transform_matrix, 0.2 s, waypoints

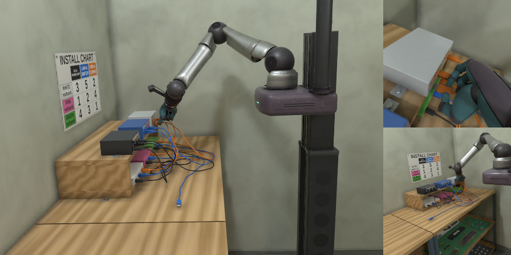R 579 -168 149, 40 -6 -92, 3 -100 7, 4, tips 19 33 106, 19 59 108, 7 45 63, -10 43 55, -22 42 51. Base. Camera 341 1432 496, 5 -97 -22, -100 -4 -5
matrix: 0.918 0.029 0.396 0.579 0.056 -0.997 -0.057 -0.168 0.393 0.074 -0.917 0.149; gripper: 0.004; thumb: 0.019 0.033 0.106; index: 0.019 0.059 0.108; middle: 0.007 0.045 0.063; ring: -0.010 0.043 0.055; little: -0.022 0.042 0.051
base: 0.000 0.000 0.000

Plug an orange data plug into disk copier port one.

matrix: 0.918 0.030 0.397 0.584 0.056 -0.997 -0.054 -0.169 0.394 0.072 -0.916 0.149; gripper: 0.000; thumb: 0.019 0.040 0.103; index: 0.020 0.052 0.103; ring: -0.010 0.044 0.055
